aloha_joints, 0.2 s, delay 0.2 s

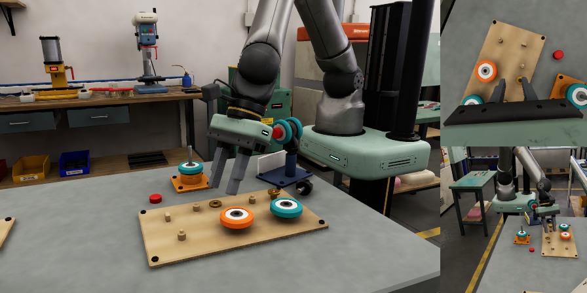R joints -16 35 23 102 -42 25 -137, 558 326 53, 38 17 -91, 41 -91 0, 35. Torso joints 456. Camera 738 820 285, -32 -90 -29, -94 34 -2
[-0.278, 0.613, 0.408, 1.783, -0.731, 0.443, -2.382, 0.32, 0.456]

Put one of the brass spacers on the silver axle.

[-0.268, 0.613, 0.410, 1.777, -0.727, 0.447, -2.388, 0.32, 0.456]
